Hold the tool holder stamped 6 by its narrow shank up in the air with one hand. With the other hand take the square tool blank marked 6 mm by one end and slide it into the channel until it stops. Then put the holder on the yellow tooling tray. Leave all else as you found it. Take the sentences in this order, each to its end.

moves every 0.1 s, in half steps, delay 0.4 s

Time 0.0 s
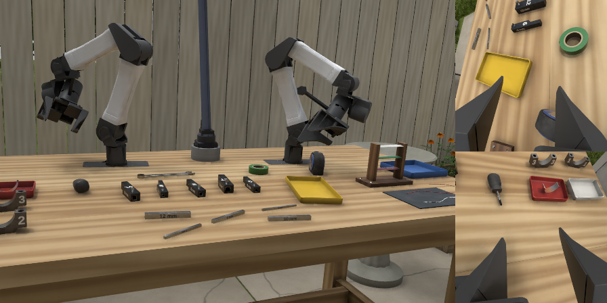C513 R387558562499564423414460468075 L562561589449564442479556580075

hold
L496504499502508498500
L491508494507520493500
L480514489512538486500
L469522483518558476500
L458530479524574463500
L449538477527586448500
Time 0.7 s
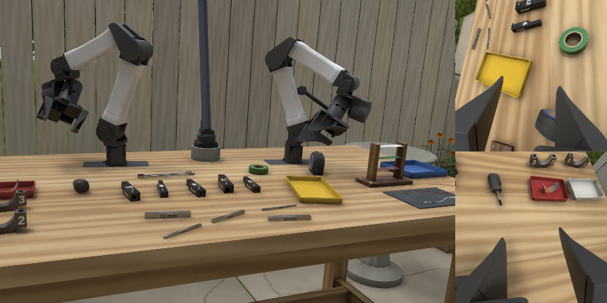C513 R387558562499564423414460468075 L562561589449564442479556580075

L446544471524588431500
L445548467518586418466
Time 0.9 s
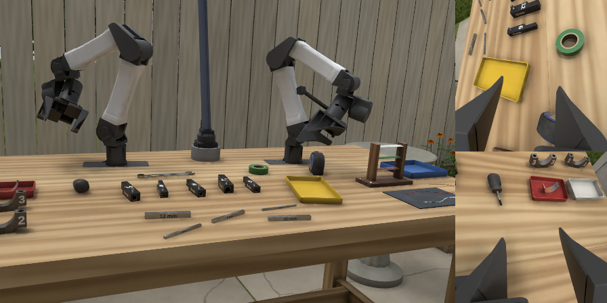C513 R387558562499564423414460468075 L560561588445565448487555582075

L447552463503578406500
L447554457488570399500
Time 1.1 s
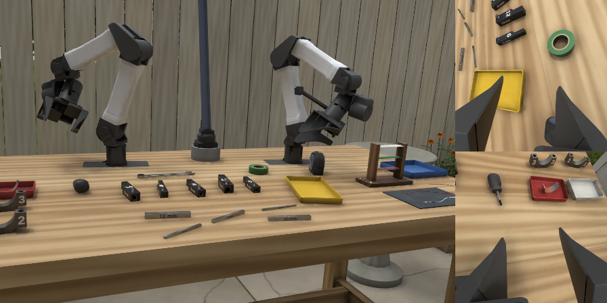C513 R387558562499564423414460468075 L556562587440571462507552585075

L446558449469558394500
L444560439446548394500
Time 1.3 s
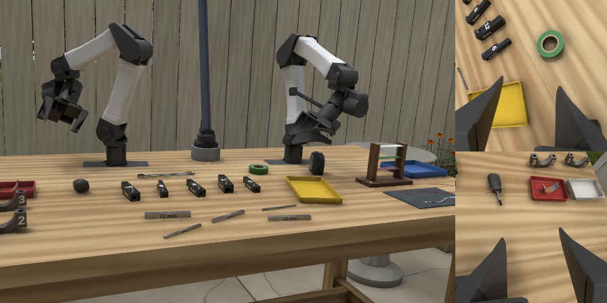C513 R387558562499564423414460468075 L549564584445582484543544579075

L442560427426534404500
L440554415410520419500
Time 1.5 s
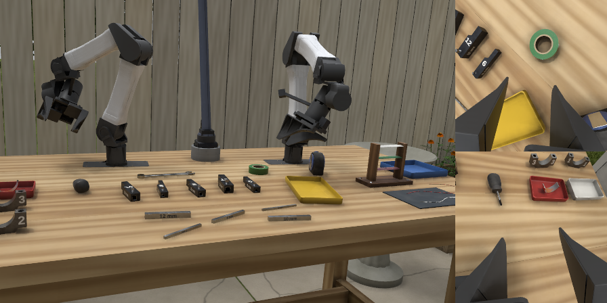C513 R387558562499564423414459468075 L543566581460592495567533566042

L441548411406508440500
L443538411409498459500
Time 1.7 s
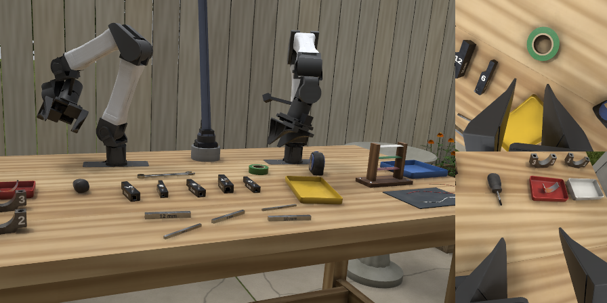C513 R387558562499564423414459468075 L536569579481598495584519550041

L451528417422494475500
L461516428437490487500
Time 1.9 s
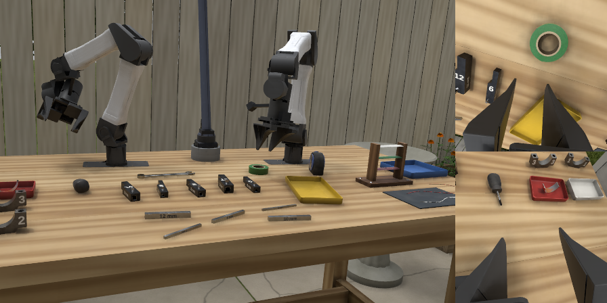C513 R387558562499564423414459468075 L529574577500598481593507536041

L471508442453490496500
L480502457467492500500
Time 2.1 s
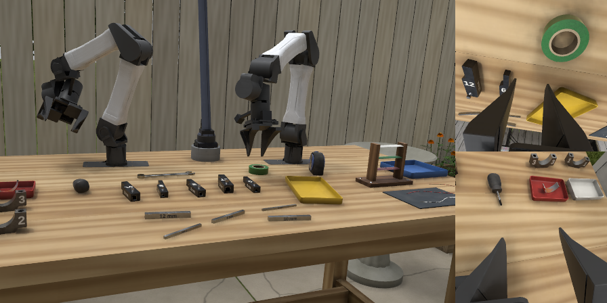C513 R387558562499564423414459468075 L523578574512592462595500530041

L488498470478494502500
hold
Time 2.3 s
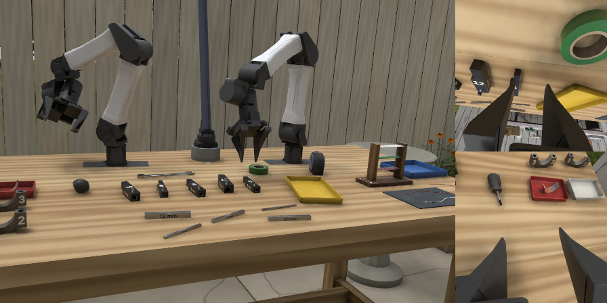C513 R387558562499564423414459468075 L520581571517583447596499529041

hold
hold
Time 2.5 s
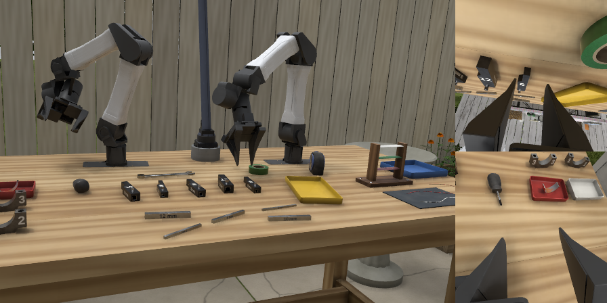C513 R387558562499564423414459468075 L517582567518577439595502531041

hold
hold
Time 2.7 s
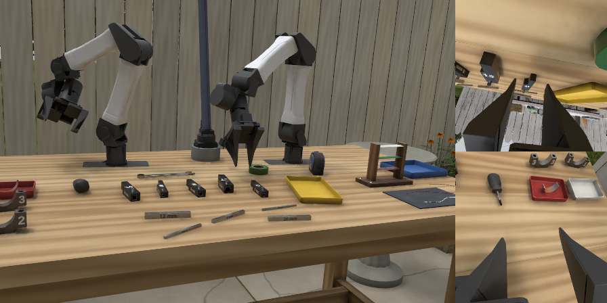C513 R387558562499564423414459468075 L517581565519575436595504532041

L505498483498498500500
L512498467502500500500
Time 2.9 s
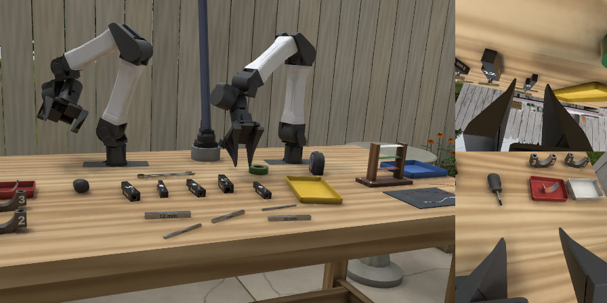C513 R387558562499564423414459468075 L517581565519574435595504532041

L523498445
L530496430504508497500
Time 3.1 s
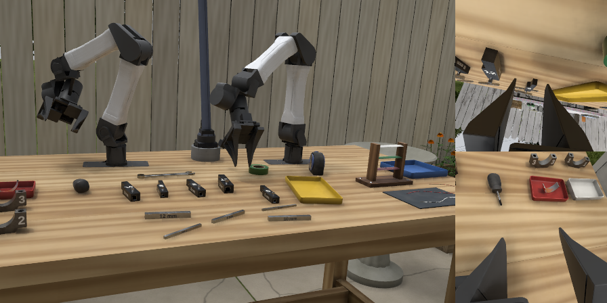C513 R387558562499564423414459468075 L517581565519574435594504533041

L532496427
L526496430502514498500
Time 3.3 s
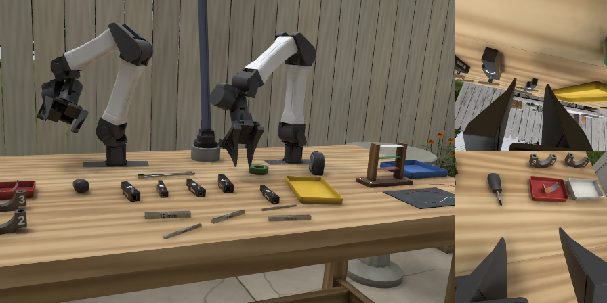C513 R387558562499564423414459468075 L518581563520574435594504534041

L516496444
L509498460
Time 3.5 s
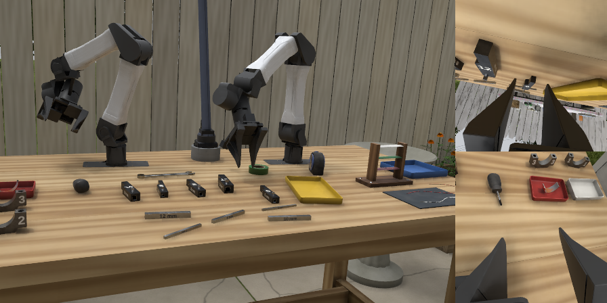C513 R387558562499564423414459468075 L520581560521574436594504535041

L501498473500510500500
L499498482500506500500
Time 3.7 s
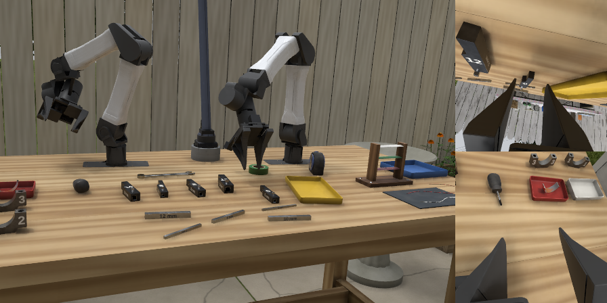C513 R387558562499564423414459468075 L525581553523574437593502535041

hold
hold
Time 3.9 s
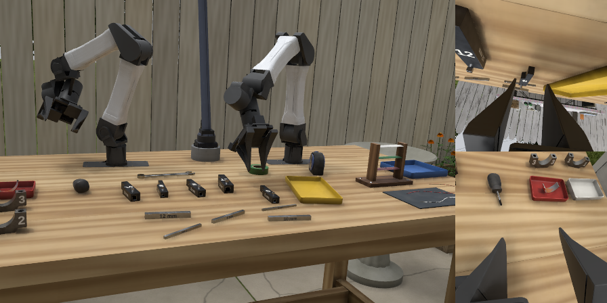C513 R387558562499564423414459468075 L526581550522574437594501534041

L497500494
hold
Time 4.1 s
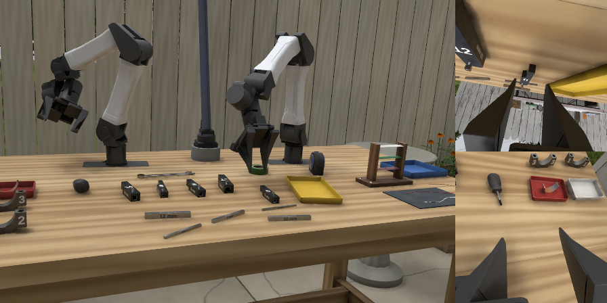C513 R387558562499564423414459468075 L526580549521574436595500532041

L497502492
L501508482
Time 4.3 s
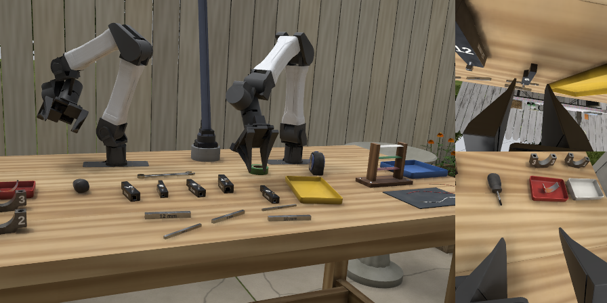C513 R387558562499564423414459468075 L526580548521574436595500532041

L506516466
L513524449
L515528438
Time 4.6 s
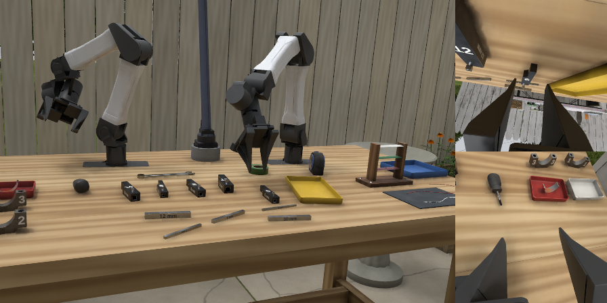C513 R387558562499564423414459468075 L526580548521574436595500532041

L513532437496506503500
L510534441
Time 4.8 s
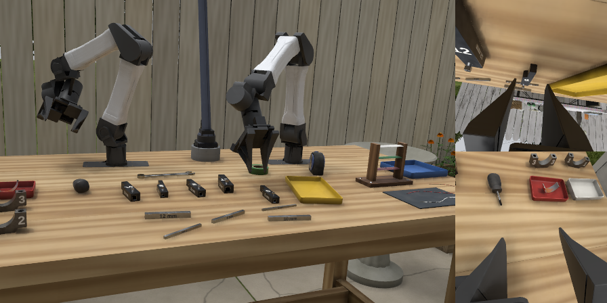C513 R387558562499564423414459468075 L527582547522574437595499532041

L504530457
L499524470
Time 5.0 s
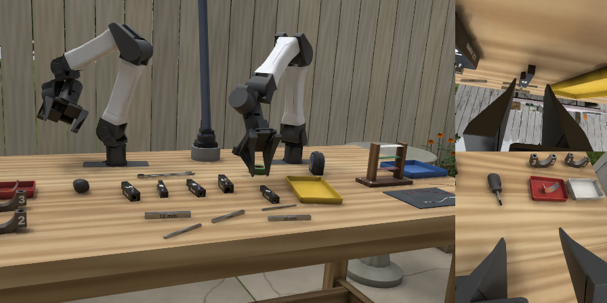C513 R387558562499564423414459468075 L529584543523575438594499533041

L494516479
L494514487
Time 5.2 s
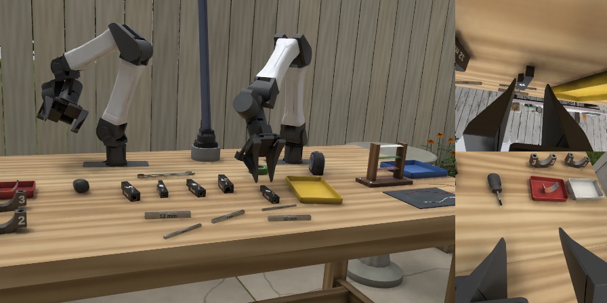C513 R387558562499564423414459468075 L531587539523575438594498533041

L494508491498504502500
hold
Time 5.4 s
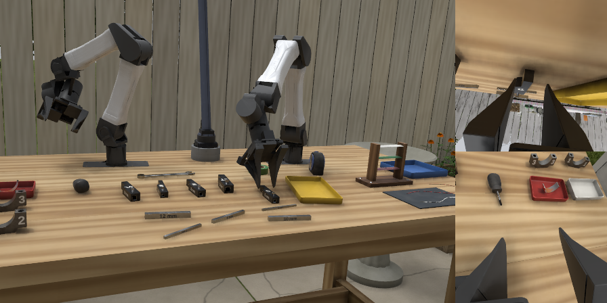C513 R387558562499564423414459468075 L532589537523575437595499533041

hold
L497502496500502502460
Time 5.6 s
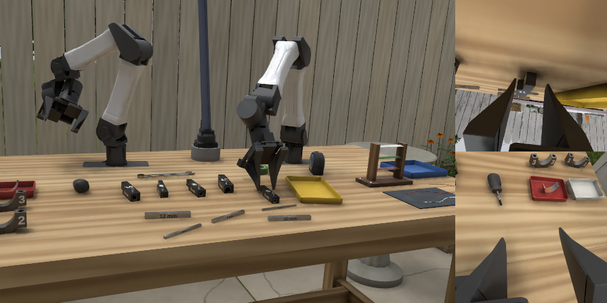C513 R387558562499564423414459468075 L532590536522574437595499532041

hold
hold
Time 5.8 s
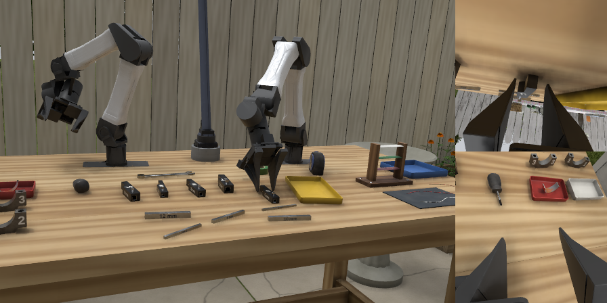C513 R387558562499564423414459468075 L531590536521574436595500531041

hold
L498500498500502500500
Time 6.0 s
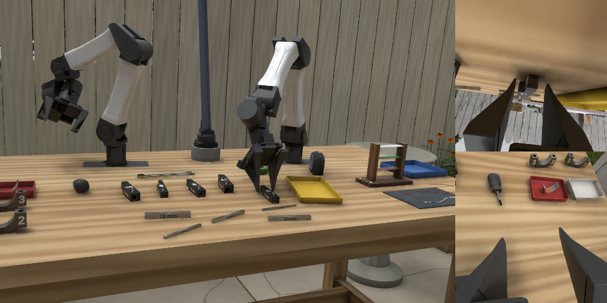C513 R387558562499564423414459468075 L531590536521574436595500531039

hold
hold
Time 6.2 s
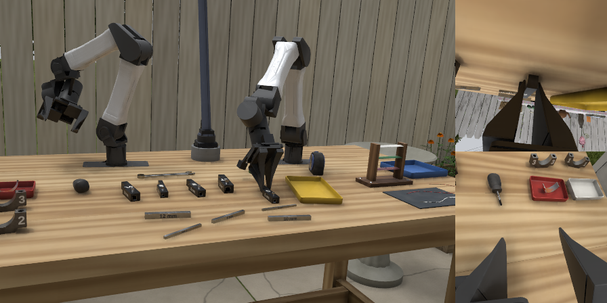C513 R387558562499564423414459468075 L531590536521574436595500531012

R509504492504488501500 L499476496498502500500
R518508485508476501500 L499452492498504498500
R538512473514454501500 L497428492504516497500
R552516464521436502500 L496416491509532494500
R569520455525418506500 L495424497520556488500
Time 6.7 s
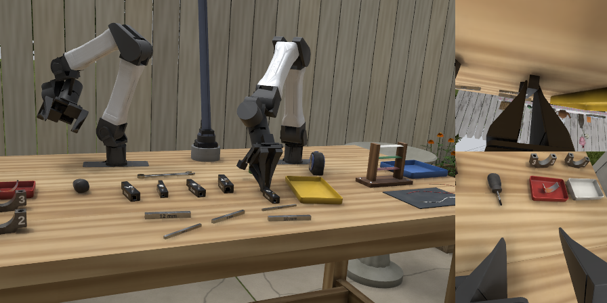C513 R387558562499564423414459468075 L531590536521574436595500531012

R578524449530406511500 L493438505530578484500
R583528444533398516500 L488450512533596482500
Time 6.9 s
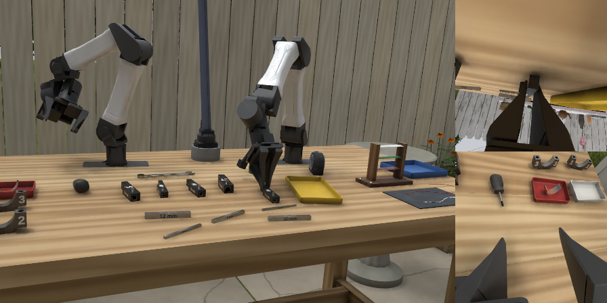C513 R388558561502564423416459464075 L531589536520575437595500531012

R587530440535396524500 L484456515532608484500
R588532435535398534500 L482462515526616487500
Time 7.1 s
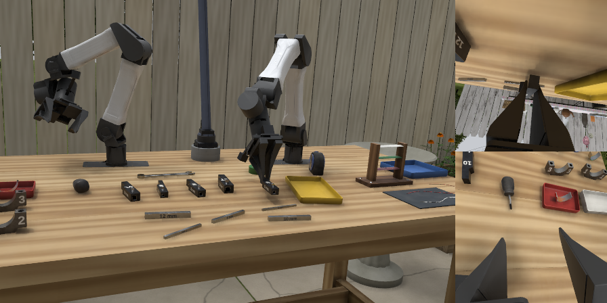C513 R393558556518567428426461445075 L530581534517575436597500525012

R589534429531400545500 L480466516521620490500
R591536420524406557500 L476466514513622496500
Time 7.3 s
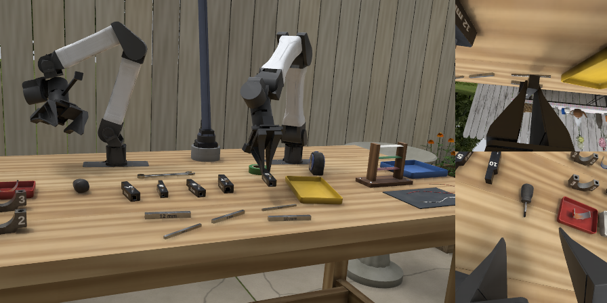C513 R400560550535572440444464425075 L530576533510578438599495510012

R595538410518412566500 L474464511506622501500
R600538403507422574500 L471464509499622506500
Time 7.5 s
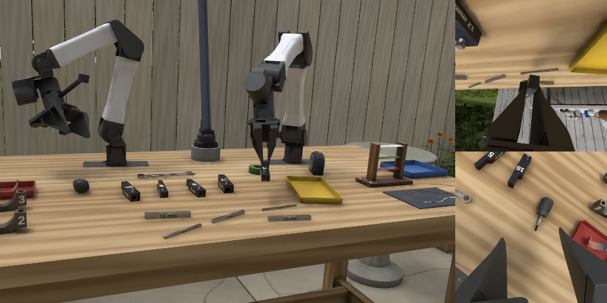C513 R408562544548577459472469409075 L530572533501581442599490487012

R603538394496434578500 L471462507490622510500
R604538392484448580500 L469458508482620515500
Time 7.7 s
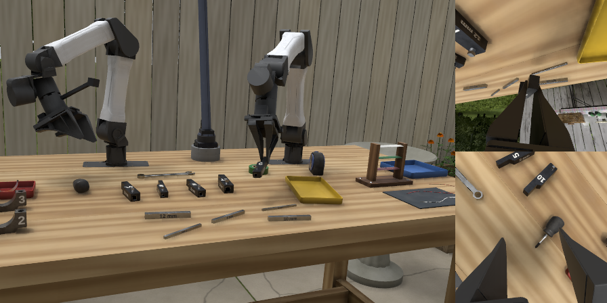C513 R415563539550582474494473404075 L529570533492584446594488468012

R606540387473460578500 L467452506473618519500
R607538383463472574500 L462444503464614525500
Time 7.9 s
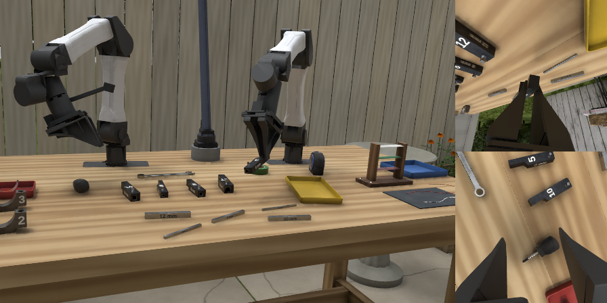C513 R424565532544589490524478405075 L528567533481586452582487445012

R606538377453480567460 L460438501457612530500
R605536373446490561460 L457434500450606536500
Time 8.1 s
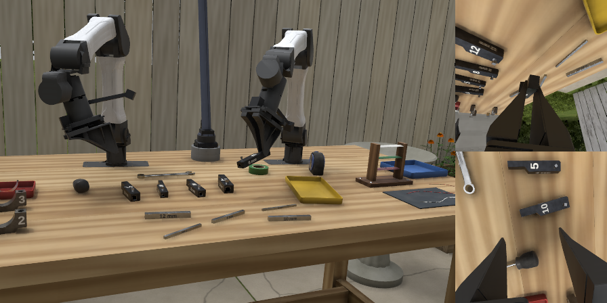C513 R438568522526597499552485416075 L527564533467586460560486421012

R604536369441496553470 L457432500446598538500
R605534371439502544500 L456434502446586538500
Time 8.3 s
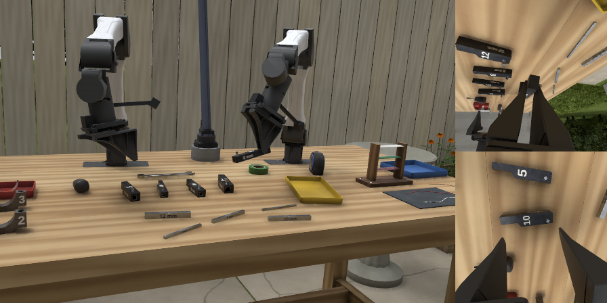C513 R449569515510599495565489425075 L527562533457584467539484409012

R603530372438506538500 L458436502450572536500
R595528385443508531500 L462442501457556530500
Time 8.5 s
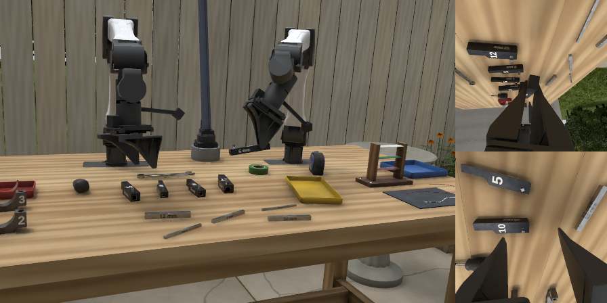C513 R460571508497599484572491431051 L525559533446579472517478404012

R585526399450510525500 L467450500466542524500
R569524418459510522500 L474460501475528521500
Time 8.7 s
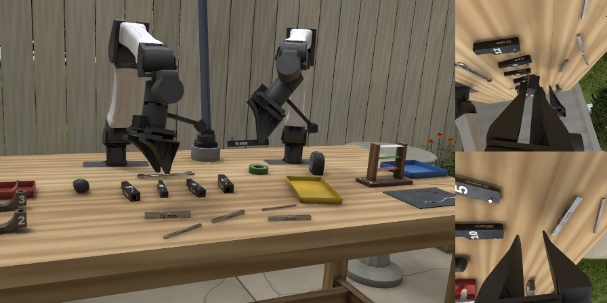C513 R468573502490596474574490433032 L525557533438575476502471404012

R553518432466510516500 L478468502480520516500
R534512451476508513500
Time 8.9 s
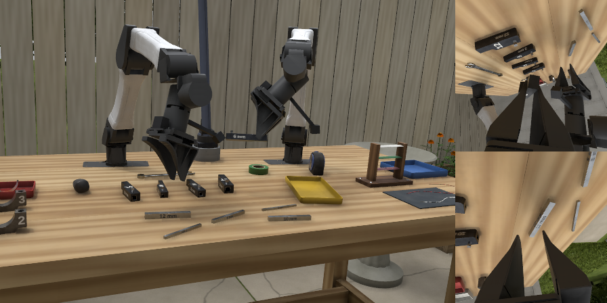C513 R480574492481589458574485434032 L522553533429568481485459410012

R519508468
R507504482491506508500
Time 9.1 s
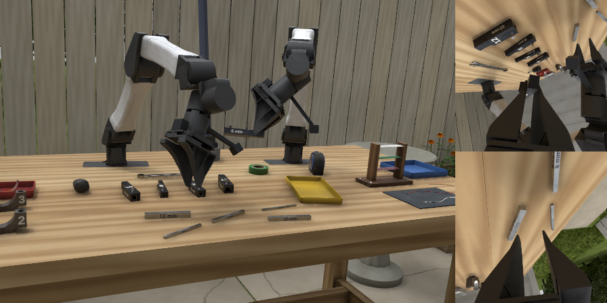C513 R489575484477582448572479434032 L521551533425564484478452415012

R500504490
hold
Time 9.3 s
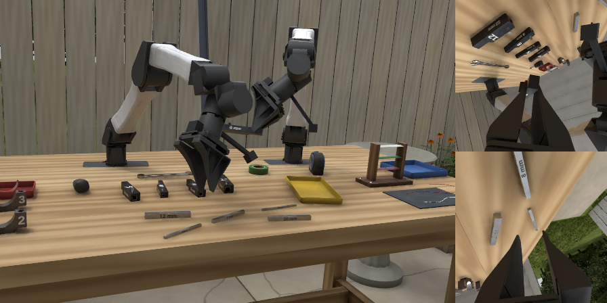C513 R495574478476577441571473435032 L520550533423562485476449417012

hold
hold
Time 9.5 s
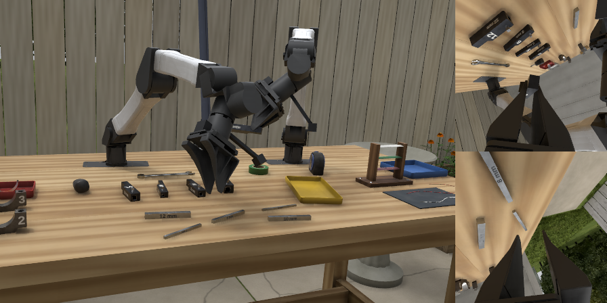C513 R498573475475574438569469435032 L520549533422561485475448418012

R498494498496502501500
hold
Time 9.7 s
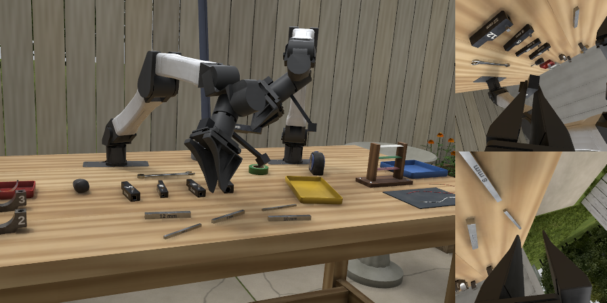C513 R498571473474573436568467435032 L519549533422561485475448419012

hold
R494506489498498502500
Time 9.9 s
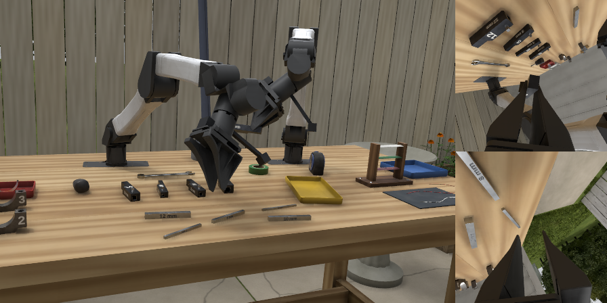C513 R498571473474572436568467435032 L519549533422561485474448419012

R481530487506496509500
R466552490513494518500
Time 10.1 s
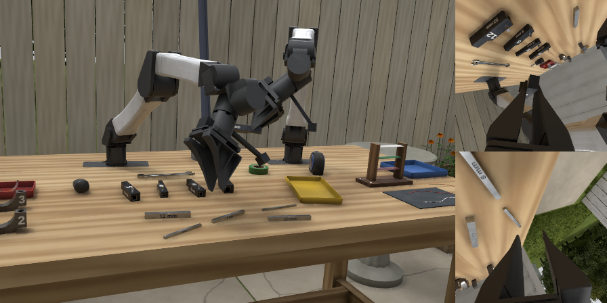C513 R497571474474572436568467435032 L519549533422561485474448419012

R456566492518492521500
R455560496518492521500
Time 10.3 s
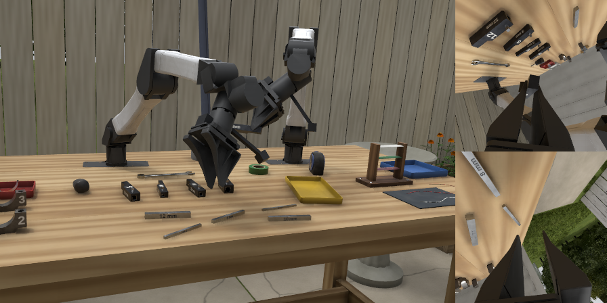C513 R497570474474572435568466435032 L519549533422561485474448419012

R459548499515492518500
R473534497510492512500
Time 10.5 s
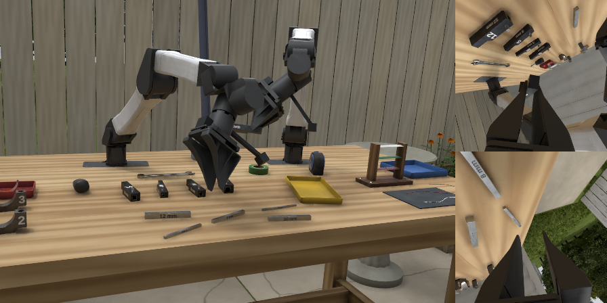C513 R497572473473572436569467435032 L519549533422561485474448419012

R483526495506494509500
R487522498
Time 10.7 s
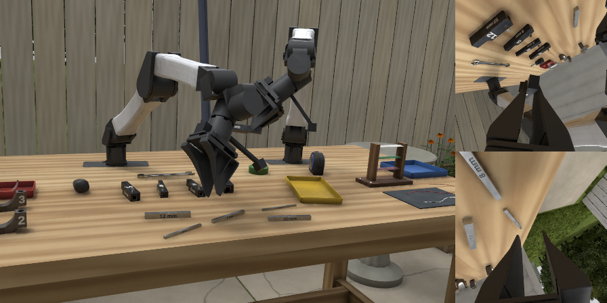C513 R495576471471573437570472435032 L519549533422561485474448419012

hold
hold
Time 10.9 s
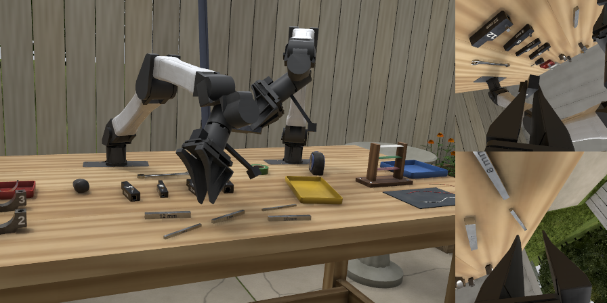C513 R491580471468573440572477435032 L519549533422561485474448419012

hold
R500516488498498498490
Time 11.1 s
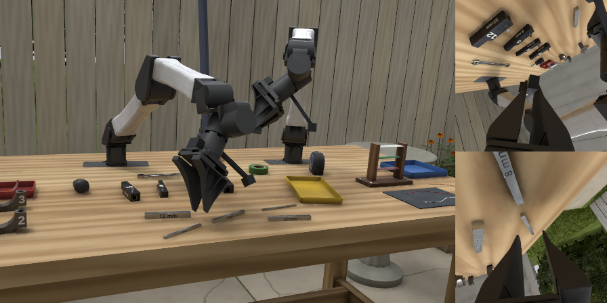C513 R489584472466574442574483435032 L519549533422561485474448419012

R504524477497498494500
R502534475
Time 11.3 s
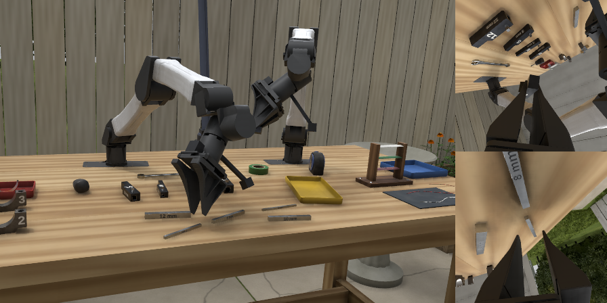C513 R489586473465575443574485435032 L519549533422561485474448419012

R499542482
R500538490506498497500
